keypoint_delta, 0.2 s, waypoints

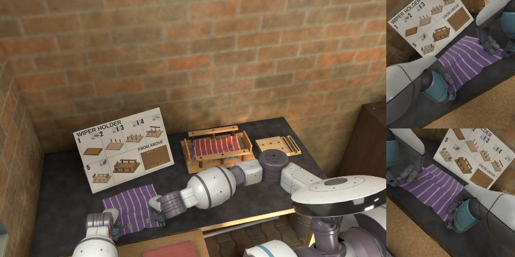R -156 1241 894, 0 100 -1, -45 1 89, 16, tips 21 40 153, 30 76 154, 6 77 155. L -333 1240 832, 0 100 0, 19 0 -98, 17, tips 21 -40 153, 30 -80 155, 6 -74 154. Base. Camera 1261, -1 63 77, 100 1 0

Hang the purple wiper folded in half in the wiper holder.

R500503497499500502503500494t500500500i500500500m500497499 L500504497500500501502500492t500500500i500506498m500499500 B500500500
